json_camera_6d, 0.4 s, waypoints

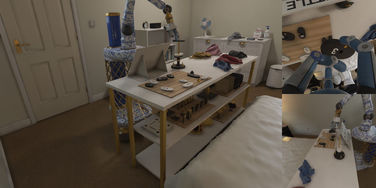R 292 -467 1516, 31 87 38, 95 -29 -10, 52, tips 0 28 102, 33 17 147, -32 17 147. Base. Camera 1249, -5 -91 -40
{"arm": {"position": [0.292, -0.467, 1.516], "rotation": [-0.021, -0.390, 0.921, 0.951, -0.292, -0.102], "gripper": 0.052, "thumb": [0.000, 0.028, 0.102], "index": [0.033, 0.017, 0.147], "middle": [-0.032, 0.017, 0.147]}, "base": [0.000, 0.000, 0.000]}

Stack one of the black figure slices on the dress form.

{"arm": {"position": [0.323, -0.553, 1.585], "rotation": [-0.547, -0.310, 0.778, 0.792, -0.492, 0.361], "gripper": 0.037, "thumb": [0.000, 0.028, 0.102], "index": [0.016, 0.015, 0.143], "middle": [-0.016, 0.015, 0.143]}, "base": [0.000, 0.000, 0.000]}
